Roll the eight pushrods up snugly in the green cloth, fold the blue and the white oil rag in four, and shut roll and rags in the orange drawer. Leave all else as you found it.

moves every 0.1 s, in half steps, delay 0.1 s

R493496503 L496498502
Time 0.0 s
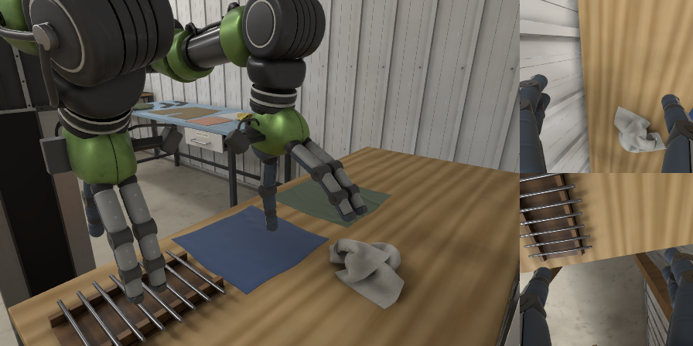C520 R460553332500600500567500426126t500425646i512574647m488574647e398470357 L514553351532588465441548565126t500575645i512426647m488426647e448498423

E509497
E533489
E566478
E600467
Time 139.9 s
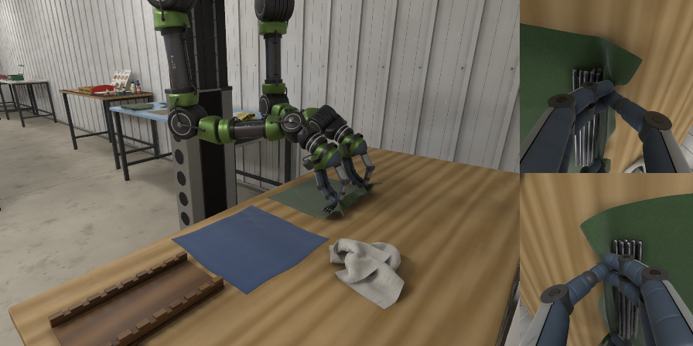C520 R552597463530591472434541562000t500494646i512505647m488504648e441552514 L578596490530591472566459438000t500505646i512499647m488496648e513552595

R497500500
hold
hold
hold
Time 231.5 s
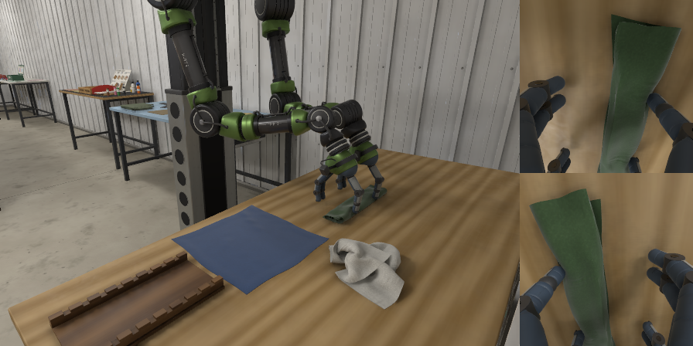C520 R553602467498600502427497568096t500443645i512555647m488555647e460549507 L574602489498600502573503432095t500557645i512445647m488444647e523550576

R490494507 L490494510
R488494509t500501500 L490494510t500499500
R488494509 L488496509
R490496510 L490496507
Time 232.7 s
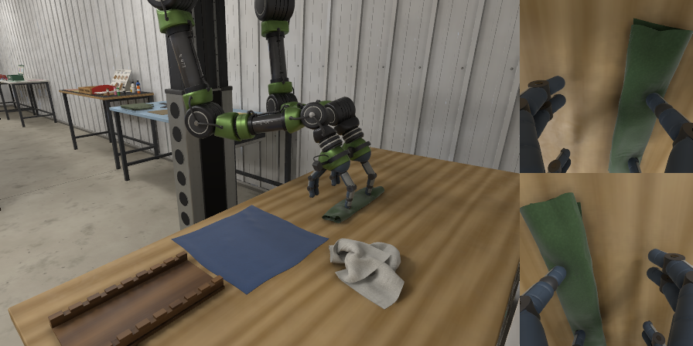C520 R549600470498600502427497568095t500444645i512555647m488555647e456550509 L570600493497600502573503432094t500556645i512445647m488444647e520551581

R491498508 L491498508
hold
Lt500500501
Lt500499501
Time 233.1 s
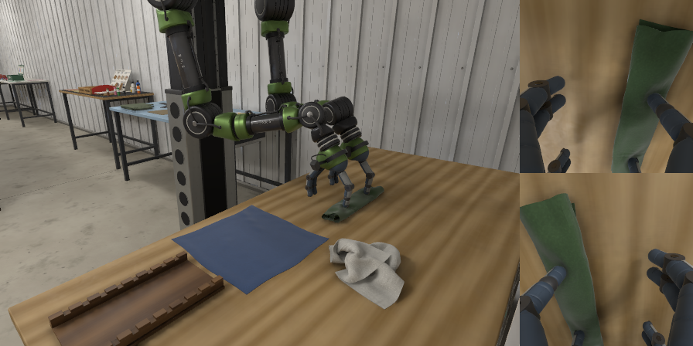C520 R548600471498600502427497568095t500443645i512555647m488555647e454550510 L569600494498600502573503432096t500558645i512445647m488444647e519551582

R499500502
hold
Lt500498500
Rt500500501
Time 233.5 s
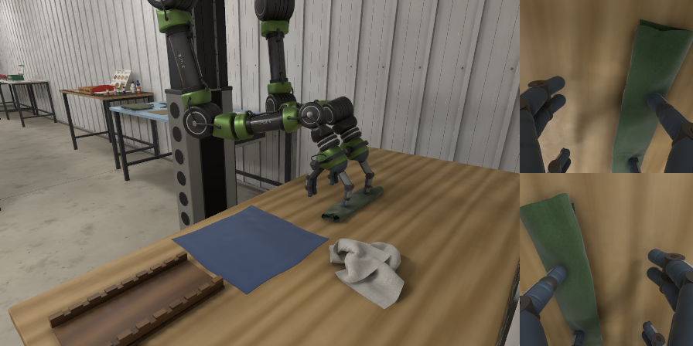C520 R548600471498600502427497568095t500443645i512555647m488555647e454550510 L569600494498600502573503432096t500558646i512445647m488444647e519551582

hold
hold
R496500502 L496500502
R494500505 L494500505
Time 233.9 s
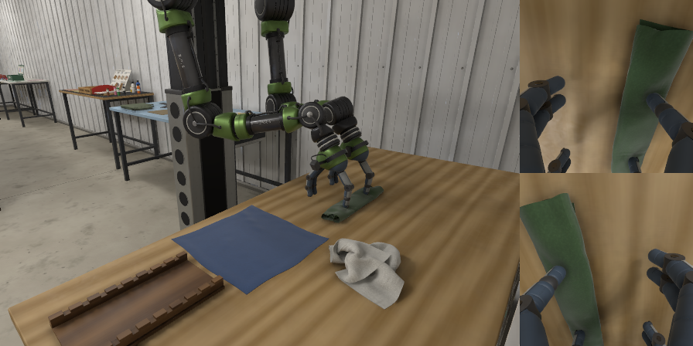C520 R548600472498600502427497568095t500443646i512555647m488555647e454550510 L569600494498600502573503432095t500557646i512445647m488444647e519551582

R491500508t500501500 L491500508
R490500510 L490500510
R490500510 L488500509
R488500509 L488500509
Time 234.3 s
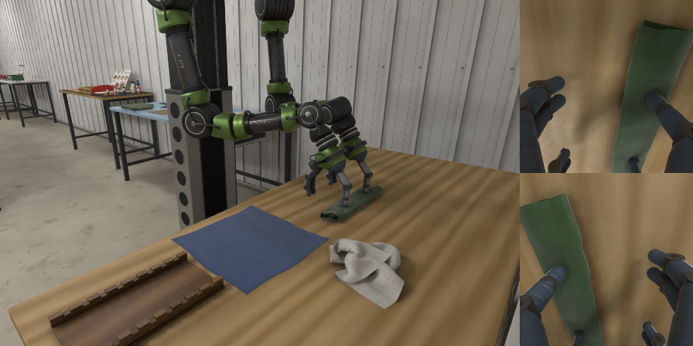C520 R547600472498600502427497568096t500443646i512555647m488555647e453551510 L568600495498600502573503432095t500557645i512445647m488444647e519551583

R488500509 L488500509
R488500509t500502499 L489500512
R489500512 L489500512
R489500512 L489500512
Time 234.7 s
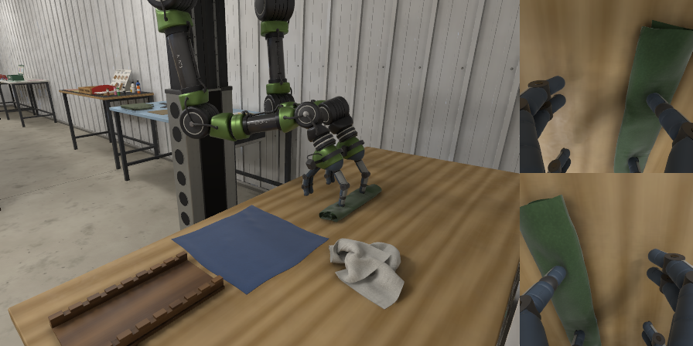C520 R545600474498600502427497568095t500443646i512555647m488555647e452551511 L567600496498600502573503432095t500557645i512445647m488444647e518551585

R489500512 L487500510
R490500510 L488500509
R491500508 L491502508
Rt500501501 Lt500498500
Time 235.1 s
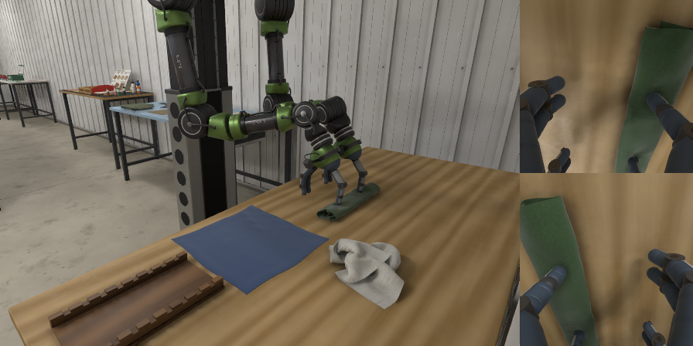C520 R544600475498600502427497568094t500444645i512555647m488555647e450551511 L565600498498600502573503432095t500557645i512445647m488444647e517552587

L498500503
Rt500500501
hold
hold
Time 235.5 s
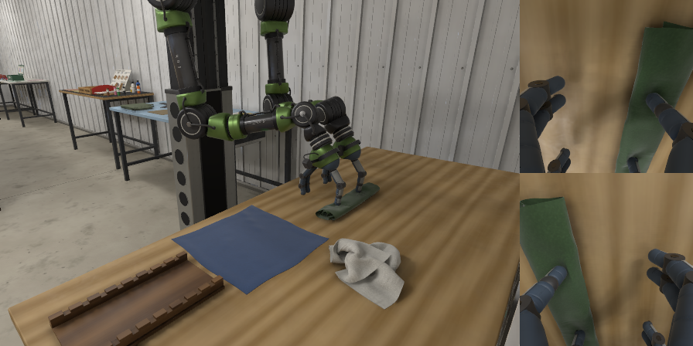C520 R543600476498600502427497568094t500444646i512555647m488555647e449551512 L564600498498600502573503432094t500556645i512445647m488444647e516552587

hold
Lt500500501
R499496502 L499496502
R500492500t500499500 L500492500
R502486497 L502486497
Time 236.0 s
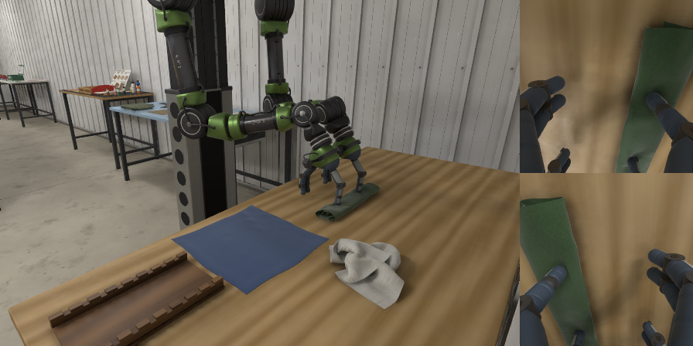C520 R543600476498600502427497568095t500444646i512555647m488555647e449551512 L564600498498600502573503432095t500556646i512445647m488444647e516552587

R509480492 L508480493
R516480485 L516480485t500500499
R525484476t500501500 L525484476
R529492472 L530492470
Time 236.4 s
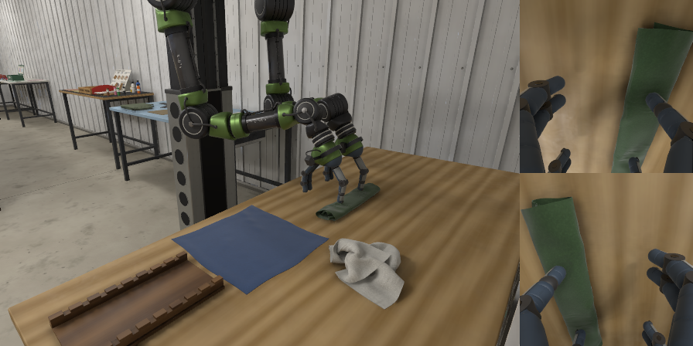C520 R545598474498600502427497568095t500443646i512555647m488555647e451551511 L566598497497600502573503432094t500556646i512445647m488444647e517552586

R529500472 L529500472t500501500
R521508478 L523508480
R511514488 L513514490
R502518497 L505516496
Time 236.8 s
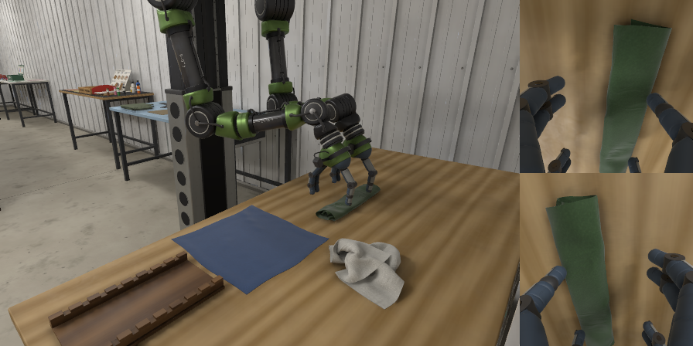C520 R550598470498600503427496568095t500444646i512555647m488555647e456550509 L571598493497600502573504432095t500557646i512445647m488444647e520551580

R499520502 L499518502
R496516505 L495518504
R494512505 L494512505
R492506507 L492506507
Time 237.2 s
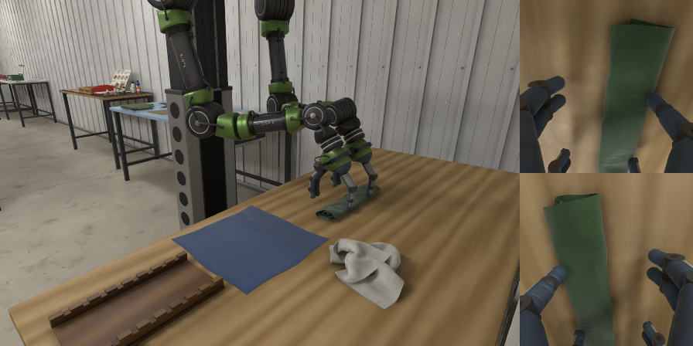C520 R550601470498600503427497568095t500444646i512555647m488555647e457550509 L571601493497600502573503432095t500557646i512445647m488444647e520551580

R491502508 L491502508
R491498508 L490498510
R490498510 L488498509t500499500
R490498510 L488498509
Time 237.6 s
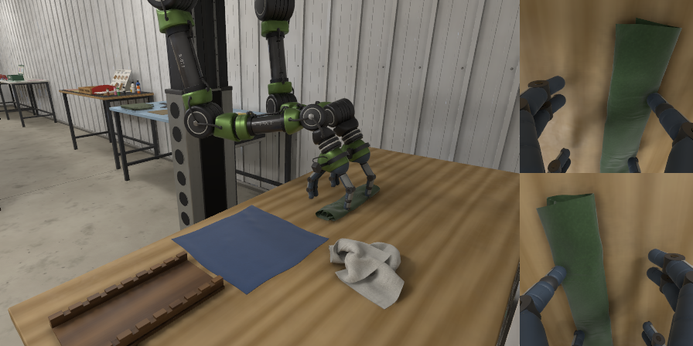C520 R548601471498600502427497568095t500443646i512555647m488555647e455550509 L570601494498600502573503432095t500557646i512445647m488444647e520551581

R490498510 L490498510
R490496510t500500499 L490496510
R487496510 L489496512
R487496510 L487496510t500499500
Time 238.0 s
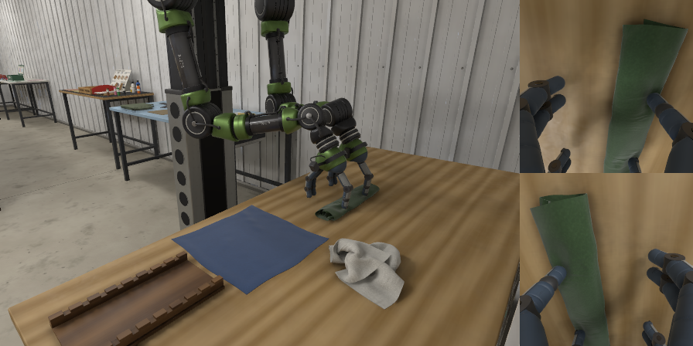C520 R547601472498600502427497568095t500444645i512555647m488555647e454550510 L568601495498600502573503432095t500557645i512445647m488444647e519551583

R487496510 L487496510
R489496512t500500501 L487496510
R487496510 L486496512
R486496512 L486496512
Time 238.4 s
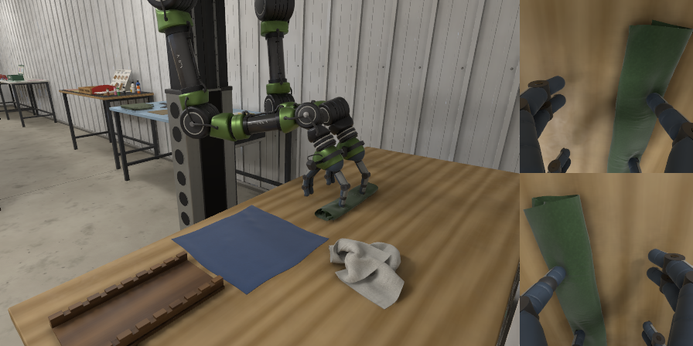C520 R545601474498600502427497568095t500443645i512555647m488555647e452551511 L567601496498600502573503432095t500556645i512445647m488444647e518551585

R486498512 L486498512
R485498514 L486498512t500501500
R485498514 L488498513
R486498515 L486500515
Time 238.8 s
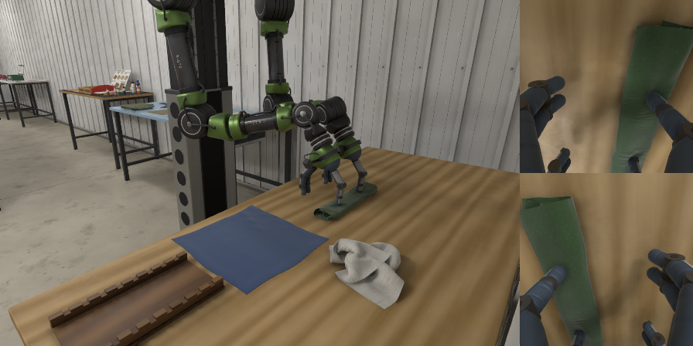C520 R544600475498600502427497568095t500443646i512555647m488555647e450551512 L565600498497600502573503432095t500556645i512445647m488444647e517552587

R486500515 L486500515t500499500
R485502514 L485500514
R485502514 L485500514
R486500512t500501500 L485500514
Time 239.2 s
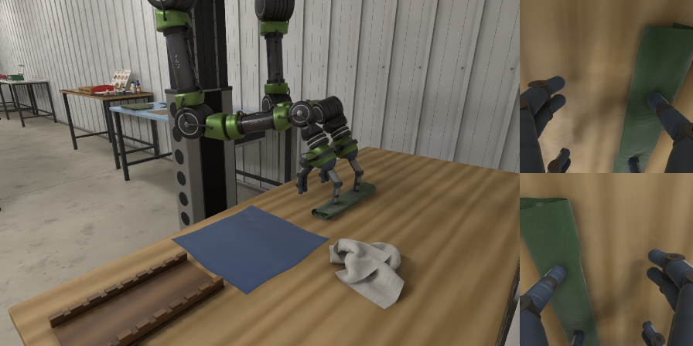C520 R541600478498600502427497568096t500442646i512555647m488555647e447552512 L562600500498600502573503432096t500557645i512445647m488444647e515552589

R485500514 L485500514
R485500514t500502500 L485500514
R485500514 L485500514
R485500514 L485500514t500498501
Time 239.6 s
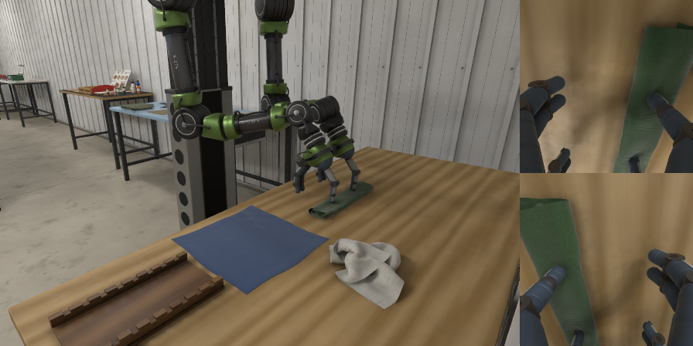C520 R539600480498600502427497568096t500442645i512555647m488555647e445552513 L560600502498600502573503432096t500558645i512445647m488444647e514552592

R485500514t500502500 L485500514
R488500513t500502500 L488500513
R489500512t500502500 L489500512t500497500
R491498508
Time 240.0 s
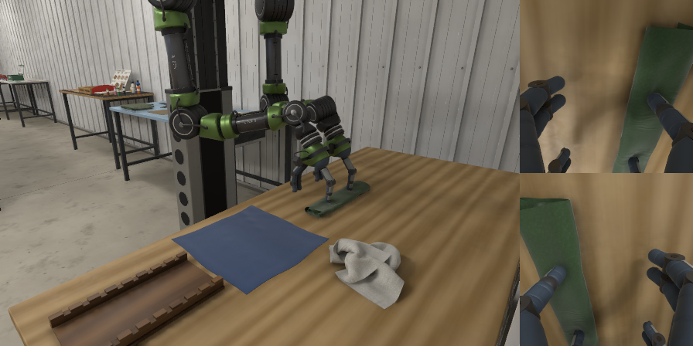C520 R537600481498600502427497568095t500443645i512555647m488555647e442552514 L558600504498600502573503432096t500558646i512445647m488444647e513552594

L494500505
hold
hold
hold
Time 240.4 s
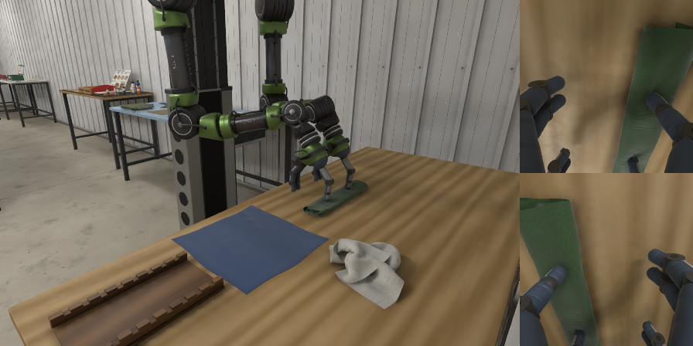C520 R536600482498600502427497568095t500444645i512555647m488555647e441552514 L558600505498600502573503432094t500556645i512445647m488444647e513552595

R499500502
hold
R498500503 L498500503
R495500504 L496500505
R492500507 L492500507
R491500508 L491500508
R489500512 L487500510
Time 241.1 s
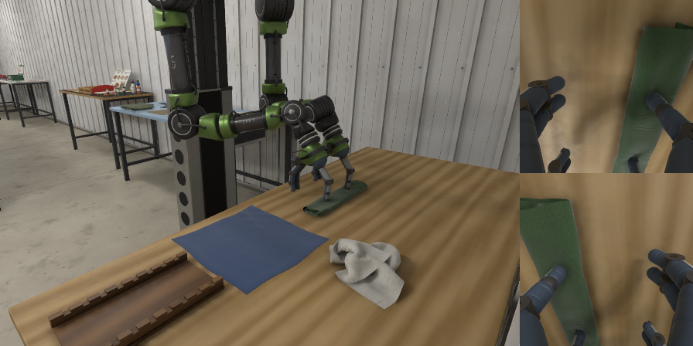C520 R536600483498600502427497568095t500444645i512555647m488555647e441552514 L557600505498600502573503432094t500556645i512445647m488444647e513552596

R487500510t500501501 L487500510t500499501
R487500510 L487500510
R487500510 L487500510
R489500512 L489500512
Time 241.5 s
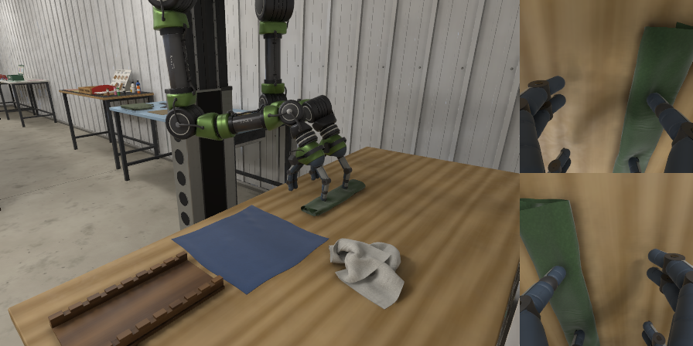C520 R534600484498600502427497568096t500443646i512555647m488555647e439552515 L556600507498600502573503432095t500557646i512445647m488444647e512552597

R489500512 L489500512t500498500
R489500512 L489500512
R487500510 L489500512
R487500510 L490500510t500498500
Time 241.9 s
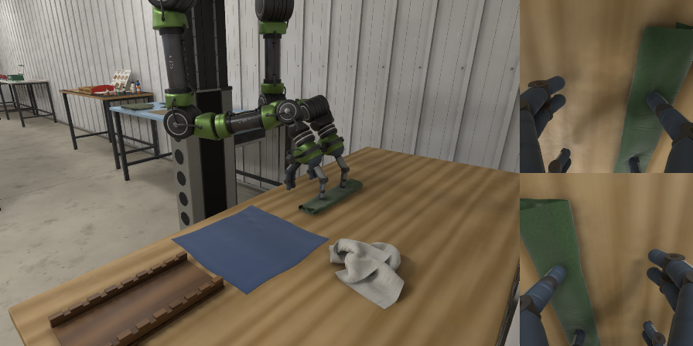C520 R533600485498600502427497568096t500443646i512555647m488555647e437552515 L554600508498600502573503432095t500557646i512445647m488444647e511552599

Rt500503500 L491500508
R494500505 Lt500498500
hold
hold
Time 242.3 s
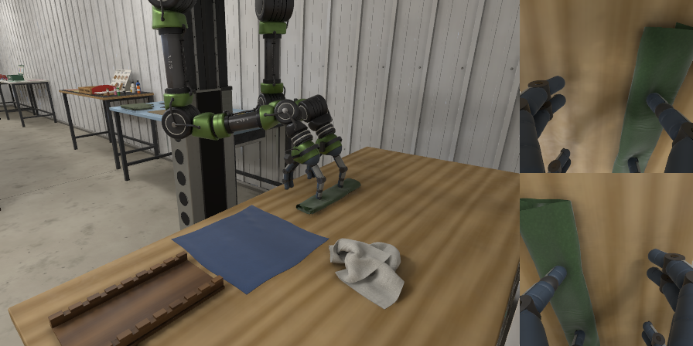C520 R532600487498600502427497568094t500444646i512555647m488555647e436552516 L553600509498600502573503432095t500556645i512445647m488444647e511552601

R499500502
Rt500501500
hold
R499498502t500509500i500492500m500492500 Lt500491500i500508500m500509500
R499496502t500512500i500488500m500489500 L499496502t500488500i500511500m500512500
R500492500t500512500i500488500m500489500 L500492500t500488500i500511500m500512500
R501486498t500512500i500488500m500489500 L501486498t500488500i500511500m500512500
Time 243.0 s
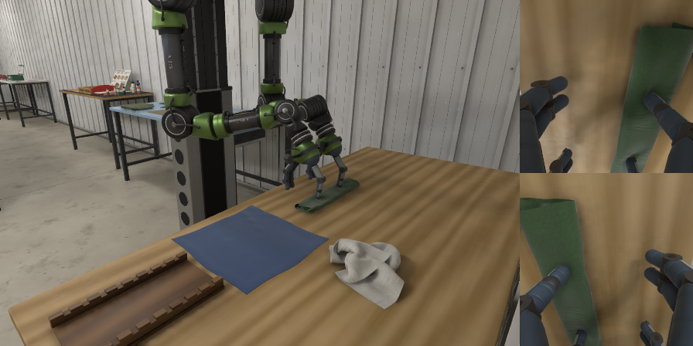C520 R532600487498600502427497568083t500449646i512550647m488550647e436552516 L553600509498600502573503432083t500551645i512451647m488451647e511552601

R502480497t500512500i500488500m500488500 L502480497t500488500i500512500m500512500
R502478497t500512500i500488500m500488500 L504478498t500488500i500512500m500512500
R503480492t500512500i500488500m500488500 L508480496t500488500i500512500m500512500
R505484486t500512500i500488500m500488500 L515484496t500488500i500512500m500512500
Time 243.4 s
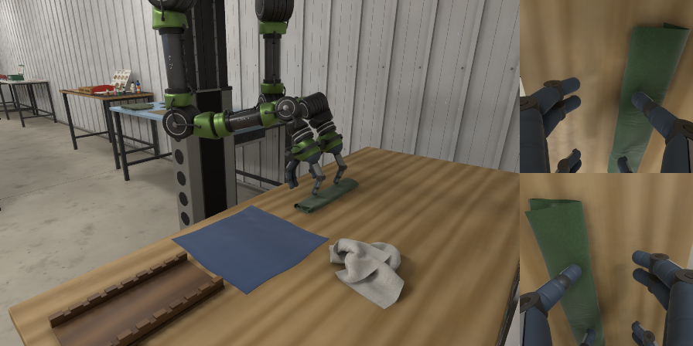C520 R532598486498600502427497568056t500463646i512536647m488537647e437552515 L553598509497600502573503432056t500537645i512464647m488464647e511552600

R504488481t500503499i500498499m500497499 L521488496500498500500t500497499i500503499m500503499
R505492476t500511497i500491498m500491498 L525490496498496499500t500488497i500510498m500509498
R505496474t500501500i500499500m500498500 L526494495498496499500t500498500i500502500m500501500
R506496472498500499500t500511498i500491499m500491499 L528494496498496499500t500490498i500509499m500508499
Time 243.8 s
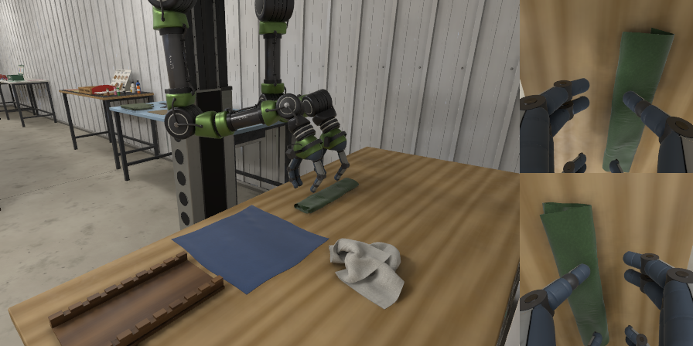C520 R533596483498600503427497568037t500473645i512527646m488528646e438552515 L556596508497600502574503432037t500527645i512473646m488474646e512552598

R506496472t500499502i500499501m500499501 L528496496498496499500t500501502i500501501m500501501
R506496472t500506499i500495499m500495499 L528496496500494497500t500495499i500505499m500505499
R506496472t500496502i500501501m500501501 L528496496t500503502i500498501m500499501
R506496472t500497501 L528496496501494498500t500502501
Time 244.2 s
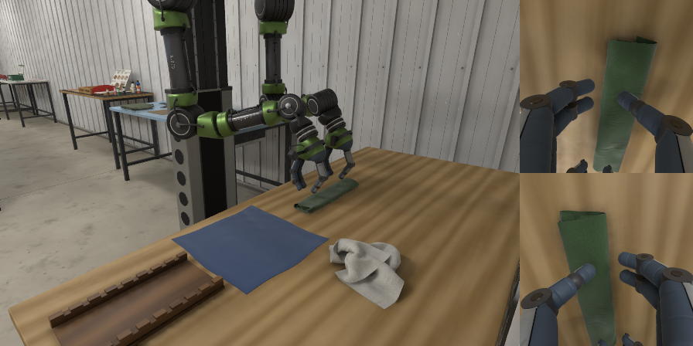C520 R534595479498600502427497568026t500479645i512522646m488522646e441552514 L561595507498600501575502434026t500522645i512478646m488478646e513552596

R504496471498500499500i500502501 L528496499500496500500
R504498471 L528498499i500499500
R502500471 L530500500t500501500
R499502472 L529502502
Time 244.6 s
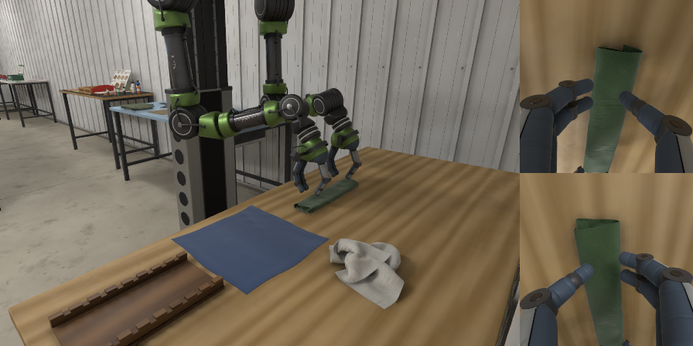C520 R535595474498600502427498568030t500476646i512522647m488523647e443552513 L566595507498600501577502436029t500523646i512477647m488478647e514552593

R499504472 L528504503
R499504472 L528504503
R499504472 L528504503
R498504473 L529504504
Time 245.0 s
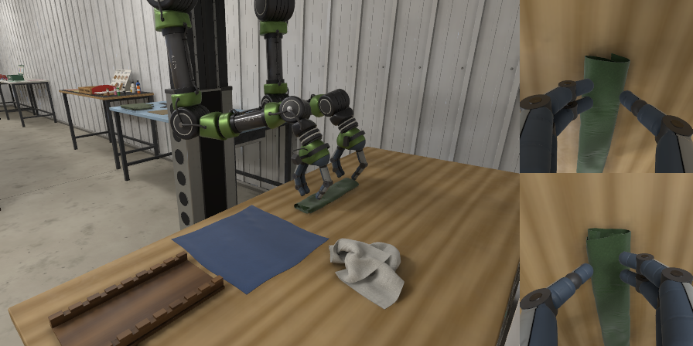C520 R535596469498600502427498568030t500476646i512523647m488523647e444552512 L571596507498600501577502436030t500524646i512477647m488478647e515552591

R496504475 L525502504
R496502482 L518502503
R498500489 L510500503
hold
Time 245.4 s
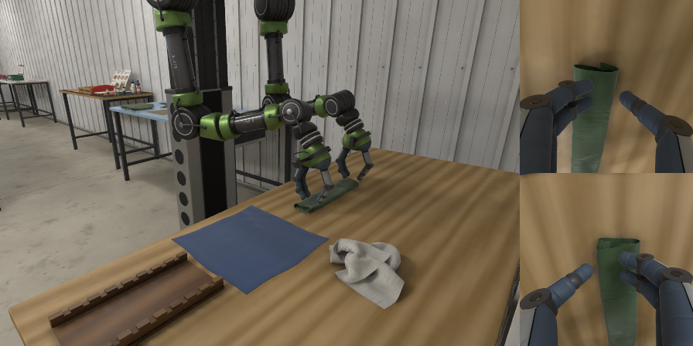C520 R535596465498600502427498568030t500476646i512523647m488523647e445552512 L575596507498600501577502436030t500524646i512477647m488478647e516552590

hold
L499500502
L499500502
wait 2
R495500504t500506500i500495500m500494500 L496500505t500495500i500505500m500505500
R490500507 L491500508
